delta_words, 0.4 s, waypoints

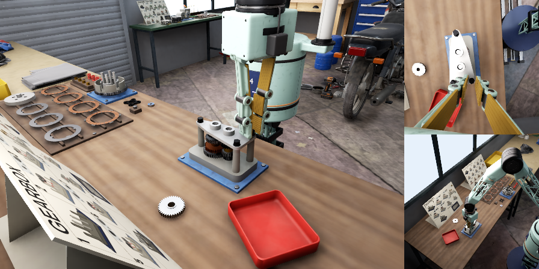R 103 299 548, 0 100 0, 85 0 53, 22. Base. Camera 1245, -2 50 86, 100 3 0

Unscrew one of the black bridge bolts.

R right 0 tipaway 0 close 22 B500500500
